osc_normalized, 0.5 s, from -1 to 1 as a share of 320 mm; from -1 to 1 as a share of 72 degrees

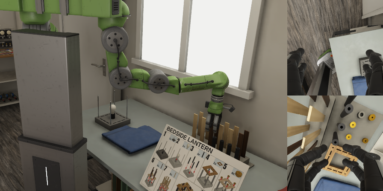R 328 -635 197, 0 1 -100, -99 13 0, 32, tips 18 -24 147, 18 24 146, -18 24 146, -18 -24 147. L 469 420 340, 0 -1 -100, 75 -66 0, 126, tips 18 74 147, 18 -74 147, -18 -74 147, -18 74 147. Base. Camera -1012 -714 826, 89 30 -34, 34 -94 4

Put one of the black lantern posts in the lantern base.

[-0.001, 0.001, -0.031, -0.001, 0.003, 0.003, 0.49, 0.000, 0.000, 0.000, 0.000, 0.000, 0.000, 0.000, 0.000, 0.000, 0.000, 0.000, 0.000, 0.000, 0.001, -0.001, 0.000, 0.000, 0.000, -1.00, 0.000, 0.000, 0.000, 0.000, 0.000, 0.000, 0.000, 0.000, 0.000, 0.000, 0.000, 0.000, 0.000, 0.000, 0.000]
